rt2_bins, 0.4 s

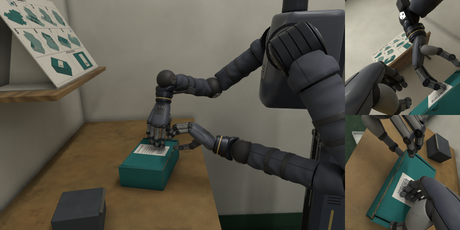R 463 43 93, 4 -23 -97, 6 97 -23, 55, tips 15 11 125, 20 80 125, 4 82 125, -13 84 122, -27 86 109. L 399 143 131, 90 3 -43, -43 16 -89, 21, tips 15 -29 125, 21 -65 125, 4 -65 125, -12 -65 121, -27 -67 109. Base. Camera 186 918 487, 25 -92 -31, -97 -26 -4

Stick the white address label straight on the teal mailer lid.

0 128 127 131 128 128 128 101 128 128 128 128 130 128 128 128 128 128 128 128 128 128 128 128 128 128 128 128 128 199 128 128 128 128 128 128 128 128 128 128 128 128 128 128 128 128 128 128
